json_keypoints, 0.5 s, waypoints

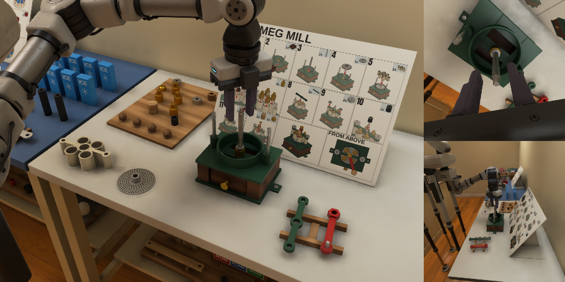R 589 -354 176, 0 0 -100, 68 -73 0, 34. Base. Camera -114 -543 645, 75 27 -60, 33 -95 -1
{"arm": {"points": [589.6, -353.9, 296.0, 570.9, -334.4, 175.9, 607.9, -374.2, 176.0]}, "base": [0.0, 0.0, 0.000]}

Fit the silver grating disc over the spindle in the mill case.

{"arm": {"points": [560.8, -283.8, 318.9, 543.5, -263.2, 198.9, 577.9, -305.3, 199.0]}}
